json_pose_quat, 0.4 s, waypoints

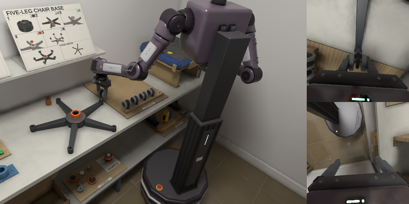R 239 -244 176, 0 0 -100, 96 26 0, 110. L 390 474 82, 2 -1 -100, 81 59 0, 46. Base. Camera -845 812 961, 70 -42 -58, -43 -89 13
{"right": {"position": [0.239, -0.244, 0.176], "rotation": [0.000, 0.607, 0.795, -0.001], "gripper": 0.110}, "left": {"position": [0.390, 0.474, 0.082], "rotation": [0.010, 0.453, 0.891, -0.003], "gripper": 0.046}, "base": [0.000, 0.000, 0.000]}

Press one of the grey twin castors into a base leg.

{"right": {"position": [0.240, -0.244, 0.176]}, "left": {"position": [0.391, 0.473, 0.076], "rotation": [0.010, 0.453, 0.892, -0.002], "gripper": 0.036}}
